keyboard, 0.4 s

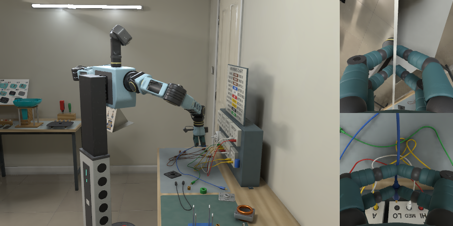R 176 564 1688, 5 100 1, -6 -1 100, 0, tips 19 -5 109, 19 7 110, -19 9 108, -19 -10 108. L -467 353 2353, -20 97 -15, 78 25 57, 0, tips 19 4 129, 19 -9 129, -19 -9 130, -19 3 129. Base. Camera 713, 0 21 98, 100 -1 0

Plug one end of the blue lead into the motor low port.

R> d78 f35 w5 thumb 0 1 0 index 0 -1 0
